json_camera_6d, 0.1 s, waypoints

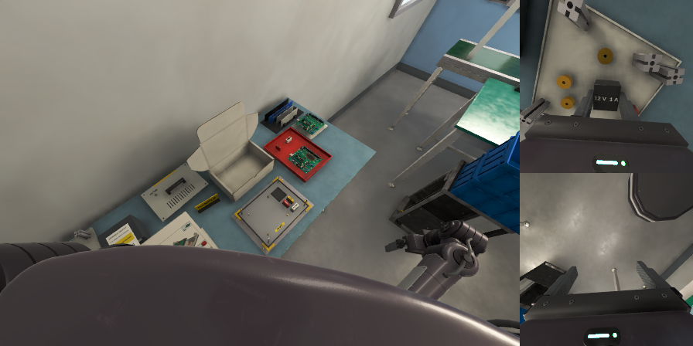R 507 272 647, 0 53 85, -99 -15 9, 110. L -678 343 625, 0 53 85, -43 77 -48, 44. Base. Head 10 58. Camera 741, 0 -53 -85
{"right": {"position": [0.507, 0.272, 0.647], "rotation": [-0.172, 0.834, -0.524, -0.985, -0.146, 0.091], "gripper": 0.110}, "left": {"position": [-0.678, 0.343, 0.625], "rotation": [0.902, 0.368, -0.226, -0.432, 0.765, -0.478], "gripper": 0.044}, "base": [0.000, 0.000, 0.000], "head": [0.173, 1.011]}

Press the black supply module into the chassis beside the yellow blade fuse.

{"right": {"position": [0.507, 0.272, 0.647], "rotation": [-0.172, 0.835, -0.523, -0.985, -0.147, 0.090], "gripper": 0.110}, "left": {"position": [-0.676, 0.344, 0.626], "rotation": [0.902, 0.367, -0.226, -0.431, 0.763, -0.481], "gripper": 0.033}, "base": [0.000, 0.000, 0.000], "head": [0.158, 1.008]}
